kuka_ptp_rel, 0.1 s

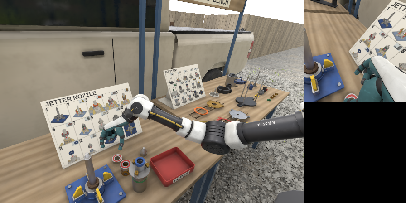R joints 36 29 74 45 -72 5, 610 -383 904, 4 37 -93, 100 -10 0, 40, tips 15 9 124, 15 85 126, 6 44 74, -10 40 64, -22 39 58. Torso joints 356. Base. Camera 436 79 1377, 2 -88 -47, -100 -5 5

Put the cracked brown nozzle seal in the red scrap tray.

PTP_REL {A1 0.38, A2 -0.84, A3 0.71, A4 -1.06, A5 -0.74, A6 0.78}
GRIP(39.6)
SET_ring({ring_x 0.0, ring_y 0.1, ring_z 1.4})
